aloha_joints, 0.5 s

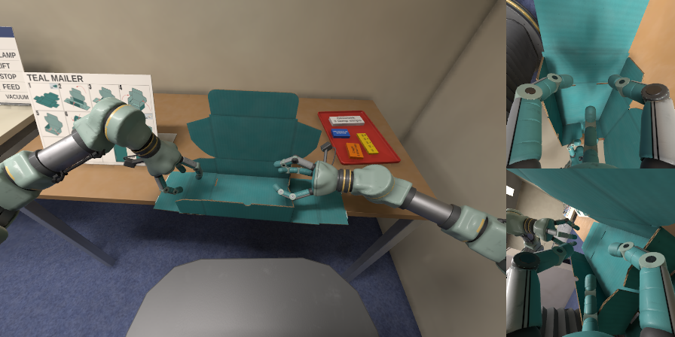R joints 44 55 -63 111 -59 26 -74, 485 -80 904, 31 93 -19, -7 -18 -98, 55, tips 0 -35 146, 31 18 147, -31 18 147. L joints 65 49 -60 115 -135 104 57, 490 190 885, 20 -28 -94, 87 50 3, 56, tips 0 36 147, 31 -18 147, -31 -18 147. Torso joints 305. Base. Head -1 47. Camera 102 0 1340, 68 -1 -73, -1 -100 0
[1.139, 0.852, -1.045, 2.003, -2.357, 1.818, 0.992, 0.39, 0.000, 0.036, 0.147, 0.031, -0.018, 0.147, -0.031, -0.018, 0.147, 0.774, 0.951, -1.092, 1.941, -1.024, 0.454, -1.286, 0.39, 0.000, -0.035, 0.146, 0.031, 0.018, 0.147, -0.031, 0.018, 0.147, 0.305, 0.000, 0.000, 0.000, -0.009, 0.821]

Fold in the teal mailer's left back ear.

[1.138, 0.779, -1.153, 1.889, -2.581, 1.683, 0.890, 0.39, 0.000, 0.036, 0.147, 0.031, -0.018, 0.147, -0.031, -0.018, 0.147, 0.721, 0.934, -1.055, 1.927, -1.002, 0.462, -1.353, 0.47, 0.000, -0.035, 0.146, 0.035, 0.026, 0.148, -0.034, 0.031, 0.146, 0.305, 0.000, 0.000, 0.000, -0.009, 0.821]
